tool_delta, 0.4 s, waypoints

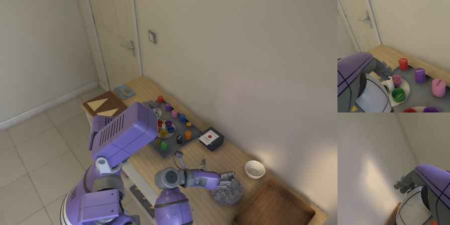R 166 808 534, 49 49 72, 84 -4 -55, 96, tips 15 -12 123, 21 106 124, 4 106 125, -13 107 122. L -106 1140 1193, 35 91 22, 27 12 -96, 96, tips 15 12 123, 23 -106 124, 6 -106 125, -10 -40 66. Base. Camera 1324, -1 69 72, 100 2 0

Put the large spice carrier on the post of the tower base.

R500500500 L498507537493500497484t500488501i500515501m500513500r500500500 B500500500
